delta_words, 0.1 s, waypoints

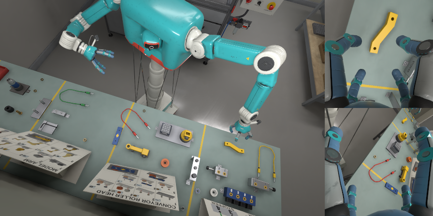R -246 758 637, 84 51 -17, -22 3 -98, 126, tips 0 -73 123, 72 0 123, 0 72 123, -72 0 123. L 552 934 285, 21 94 -26, 77 -32 -56, 73, tips 0 43 123, 43 0 123, 0 -43 123, -43 0 123. Base. Camera 1080, 8 90 43, 100 -9 0

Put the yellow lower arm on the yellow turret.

R right 0 L right 2 down 14 near 6 tipnear 5 ccw 24 tipleft 7 open 1t500501500i500500500m500499500r500500500 B500500500
